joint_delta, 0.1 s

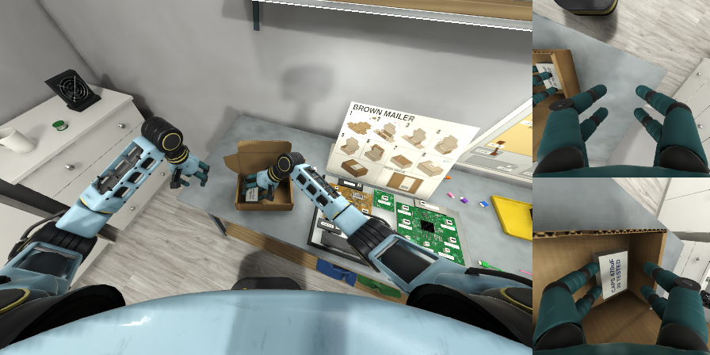R joints 29 7 -42 75 54 -72 -57, 473 52 49, 0 59 -81, 0 81 59, 57, tips 19 -37 131, 19 36 131, -19 36 131, -19 -37 131. L joints 30 43 -33 109 50 -104 -52, 463 246 153, 9 0 -100, 0 100 0, 37, tips 18 27 131, 19 -27 131, -19 -27 131, -19 27 131. Torso joints 761. Base. Head 0 56. Camera 125 0 668, 55 0 -83, 0 -100 0

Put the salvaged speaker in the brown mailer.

R589474432545404343652501t500499500i500501500r500501500 Lt500501499i500499500m500500500r500500500 B500500500 E499500
